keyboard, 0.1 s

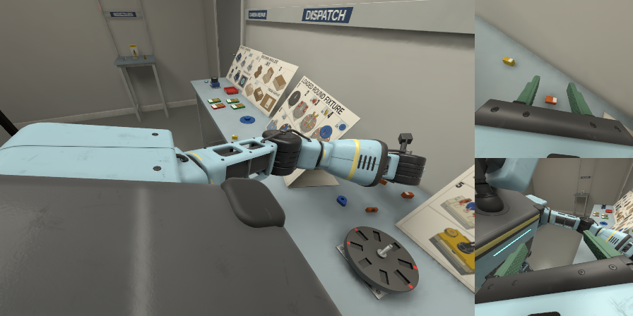R 245 103 -42, -74 18 65, 62 -19 76, 110. L 526 406 449, 56 53 63, 75 0 -66, 54. Base. Head 69 39. Camera 479, 0 63 77, 100 0 0

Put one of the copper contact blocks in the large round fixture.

L> a1 f9 s3 k1 j1 x15
